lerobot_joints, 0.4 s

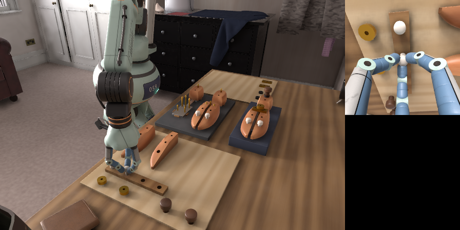R joints 58 56 71 9 49 -118, 311 -533 47, 0 0 -100, 57 82 0, 11, tips 0 -13 146, 13 7 146, -12 6 147. Torso joints 281. Base. Camera 698 -959 538, -42 76 -49, 88 48 0
{"j1.pos": 57.7, "j2.pos": 56.5, "j3.pos": 70.9, "j4.pos": 8.8, "j5.pos": 49.0, "j6.pos": -118.2, "grip.pos": 8, "thumb_x.pos": 0.0, "thumb_y.pos": -13.0, "thumb_z.pos": 146.4, "index_x.pos": 12.7, "index_y.pos": 7.1, "index_z.pos": 146.4, "middle_x.pos": -11.8, "middle_y.pos": 6.3, "middle_z.pos": 146.8, "t1.pos": 281.1, "forward.pos": 0.0, "left.pos": 0.0, "turn_left.pos": 0.0}

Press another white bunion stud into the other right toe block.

{"j1.pos": 54.7, "j2.pos": 47.5, "j3.pos": 80.4, "j4.pos": 8.6, "j5.pos": 48.1, "j6.pos": -115.3, "grip.pos": 0, "thumb_x.pos": 0.0, "thumb_y.pos": -4.4, "thumb_z.pos": 142.4, "index_x.pos": 1.7, "index_y.pos": 1.1, "index_z.pos": 140.4, "middle_x.pos": 0.2, "middle_y.pos": 0.3, "middle_z.pos": 140.8, "t1.pos": 281.2, "forward.pos": 0.0, "left.pos": 0.0, "turn_left.pos": 0.0}
